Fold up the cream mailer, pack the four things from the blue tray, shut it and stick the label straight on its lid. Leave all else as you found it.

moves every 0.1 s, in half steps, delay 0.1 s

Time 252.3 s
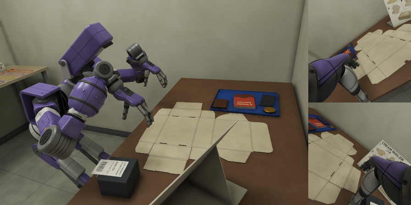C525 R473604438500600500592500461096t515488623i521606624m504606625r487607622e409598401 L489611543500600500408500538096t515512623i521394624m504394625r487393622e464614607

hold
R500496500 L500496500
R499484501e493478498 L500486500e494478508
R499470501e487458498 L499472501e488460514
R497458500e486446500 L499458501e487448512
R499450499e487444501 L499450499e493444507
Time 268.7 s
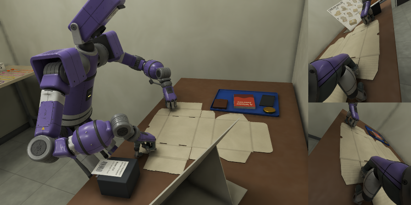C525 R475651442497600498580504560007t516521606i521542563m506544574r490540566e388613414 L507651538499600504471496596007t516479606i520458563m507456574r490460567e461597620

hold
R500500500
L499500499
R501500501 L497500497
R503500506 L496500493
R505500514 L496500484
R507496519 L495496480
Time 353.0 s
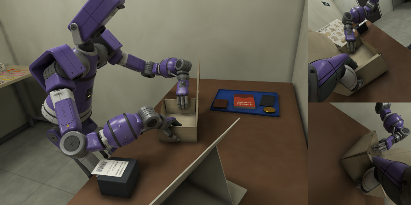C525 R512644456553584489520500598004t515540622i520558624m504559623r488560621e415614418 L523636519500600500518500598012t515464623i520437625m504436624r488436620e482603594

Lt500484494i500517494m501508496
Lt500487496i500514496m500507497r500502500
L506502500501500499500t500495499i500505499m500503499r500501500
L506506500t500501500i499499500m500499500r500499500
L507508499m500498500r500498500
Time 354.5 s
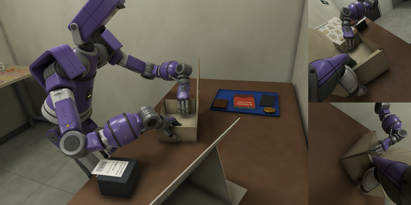C525 R512644456553584489521500598004t515539623i520558624m504559623r488560621e415614418 L524642517500600500518500598043t515483625i521425625m504425625r488424621e481605592

hold
L501500501t500497500i500501500m500501500r500502500
L500500503t500495500i500504500m500504500r500505500
L501500504t500495500
L501502504t500496500i500504500m500504500r500505500
Lt500496500i500504500m500504500r500505500
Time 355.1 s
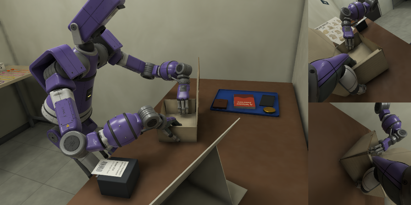C525 R512644456553584489521500598004t515539622i520558624m504559623r488560621e415614418 L524641518501600500518500598035t515478624i521428625m504428625r488428621e481605592

L500500503t500496500i500504500m500504500r500505500
Lt500496500i500504500m500504500r500505500
Lt500496500i500504500m500504500r500505500
Lt500496500i500504500m500504500r500505500
L503500500t500495500i500504500m500504500r499500500
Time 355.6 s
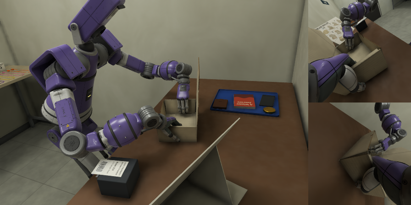C525 R512644456553584489521500598004t515539622i520558624m504559623r488560621e415614418 L524641519500600500518500598024t515473624i521434625m504434625r488435622e481605593

L501498501t500496500i500499500m500499500r500499500
L501498501501500501500t500495500i500499500
L501500501t500496499i500504499m500502499r500501500
Lt501486495i499511497m500506498r500503499
Lt502476490i499517495m500510497r500505499
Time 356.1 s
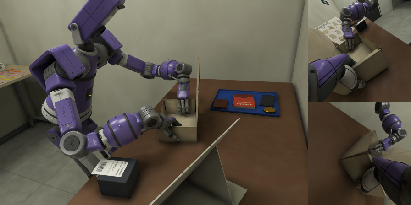C525 R512644456553584489521500598004t515540622i520558624m504559623r488560621e415614418 L524641519500600501518499598018t515467624i521435625m504434625r487435622e481605593

Lt503473488i499517494
Lm500508497r500504499
Li500514495r500504499
hold
hold
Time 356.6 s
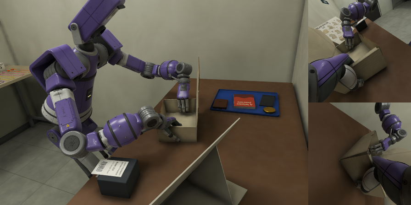C525 R512644456553584489520500598004t515539623i520558624m504559623r488560621e415614418 L524641519500600501518499598006t515462622i521442624m504441623r487440621e481605593

L500500497496500501500t503477490m501505499r501502500
L501500501490500501500
L501500504490500501500
L501500504490500501500t503479491i499511496m500505498r500503499
L503502506491500503500t503478490i499513495m500507497
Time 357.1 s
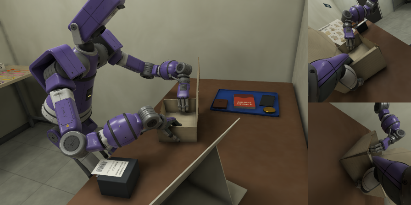C525 R512644456553584489520500598004t515540622i520558624m504559623r488560621e415614418 L524641520499600495518505598004t515460622i521441624m505441624r488441621e479605595

L503502509491500503500t503479491i499514495r500504498
L504500510490500501500
L504500510490500501500
Rt503524489i500487495m500495498r500498500 L505500509t502481492i499516494m500509496
hold
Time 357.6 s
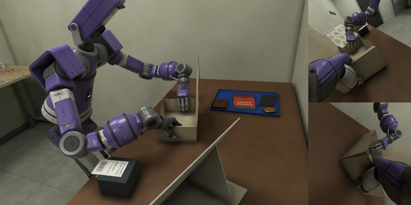C525 R512644456553584489520500598004t515540622i520558624m504560623r488560621e415614418 L524641521497599487519513597004t516458622i521440625m504440625r488439621e478606596

hold
L506504506503498497500
Rr500497499 L503508503507498490500t502482492m500511495
L501510501510498485500
L503510500510496485500
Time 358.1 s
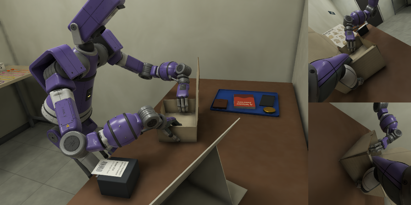C525 R512644456553584489521500598004t515540623i521558624m504559623r488560621e415614418 L524642521501599489519510598004t516458622i521440625m503440625r488440621e477607597

R497520497 L503510500510496485500
L501512499512498483500
L500512500509498483500
L500508500503498483500
L500508500500498483500
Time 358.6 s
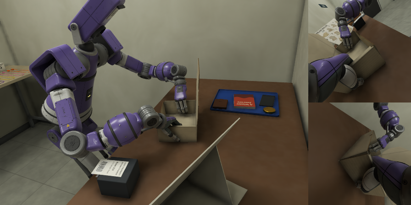C525 R512644456553584488521501598004t515540623i521558624m504559623r488560621e415614418 L524644521515599497518500598004t515460623i521441625m503441624r488441621e476607598

L500510500497500483500i499514495
L500512500497500483500
L499512501497500483500
L499512501497500483500
L499514499497500483500
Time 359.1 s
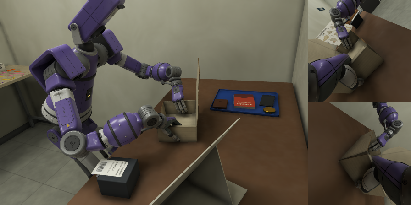C525 R512644456553584488521501598004t515540623i521558624m504559623r488560621e415614418 L523644520530595494518500598004t515460623i521442625m503441624r488441621e472607602

L499514499497498483500
L499514499497498483500
L497514500498500480500i499512496m502509495
L497514500498500480500
L497514500499500482500
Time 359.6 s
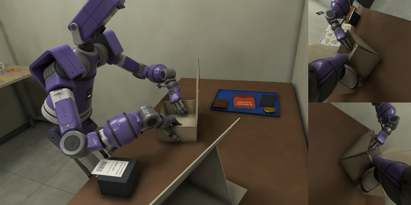C525 R512644456553584488521501598004t515540623i521558624m504559623r488560621e415614418 L523645520545589492517501598004t515461623i520442625m504442624r488441621e467608607

L497516500498500480500
L497516500497502483500
Lt503475488i500513494m499505498r500501500
hold
hold
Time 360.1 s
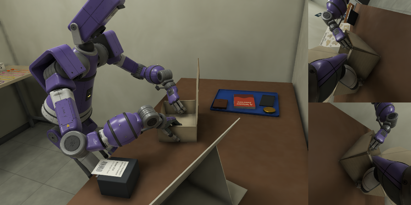C525 R512644456553584488521501598004t515540623i521558624m504559623r488560621e415614418 L523644520552585492517500599004t516462623i521443625m504442624r488442621e464609608

R496504493 L497500500
R490488490501498496500 L493486496
R478480480501502496500 L489478483496506490500
R465480470501504496500 L479476470496508493500
R453486460500506497500 L470482460496510496500
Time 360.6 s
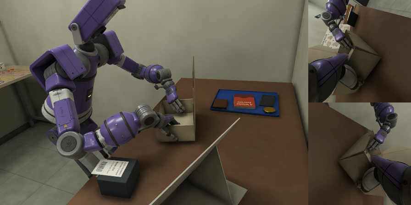C525 R509641454553584487522501597004t515540623i521559624m504560624r488560621e413613416 L521641518554584490519499598004t516461623i521442625m504442624r488441621e464609608

R446492455501508499500 L466490453497510497500
R443496452501510499500 L463494450499510499500
R441500454500510500500 L463496450499510499500
R441502454500510500500 L463498450497512500500
R447502457500510500500 L466500453499510501500
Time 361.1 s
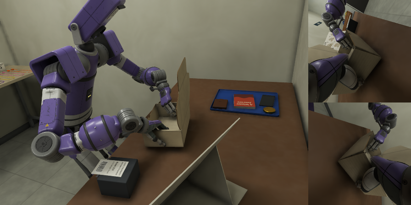C525 R494639442553583483530500596004t515540623i521559624m504560624r488560621e396607408 L512639505554583485527500596004t516461623i521442625m504442624r488441621e466614601

R468500473 L479500470500506500500
hold
hold
L500500503
hold
